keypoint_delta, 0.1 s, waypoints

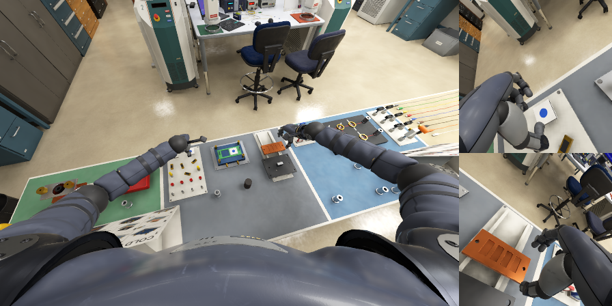R 288 657 477, 0 100 0, -25 0 97, 63, tips 15 8 124, 24 86 126, 6 86 125, -10 40 66, -21 39 59. L -216 691 446, 0 100 0, 26 0 -97, 30, tips 16 -16 107, 16 -78 107, 6 -43 74, -10 -40 66, -21 -39 59. Base. Head 0 59. Camera 735, 0 85 52, 100 0 0

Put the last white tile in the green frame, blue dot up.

R500500500t500500500i500500500m500500500r500500500l500501500 L501515500501500495499499504t500500500i500500501m500499499r500500500l500500499 B500500500 E499498
